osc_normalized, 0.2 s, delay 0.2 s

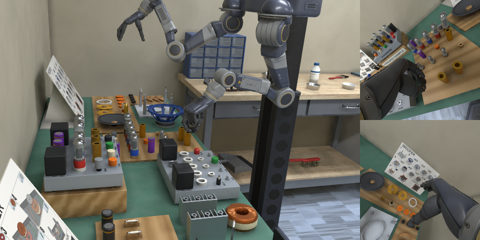R 540 -377 375, 0 0 -100, 100 0 0, 96, tips 15 -12 123, 21 106 124, 4 106 125, -13 107 122, -28 104 102. L 364 187 97, 0 -1 -100, -99 -11 0, 15, tips 15 -30 124, 24 -59 125, 6 -62 125, -10 -43 56, -22 -42 51. Base. Camera 774 1481 595, -25 -91 -33, -97 25 6

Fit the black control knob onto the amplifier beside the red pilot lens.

[0.000, 0.000, 0.000, 0.000, 0.000, 0.000, -1.00, 0.000, 0.000, 0.000, 0.000, 0.000, 0.000, 0.000, 0.000, 0.000, 0.000, 0.000, 0.000, 0.000, 0.000, 0.000, -0.041, 0.253, -0.006, -0.008, -0.003, 0.113, 1.00, -0.001, -0.007, -0.003, 0.000, 0.000, 0.000, 0.000, 0.000, 0.000, 0.000, 0.000, 0.000, 0.000, 0.000, 0.000, 0.000, 0.000, 0.000]
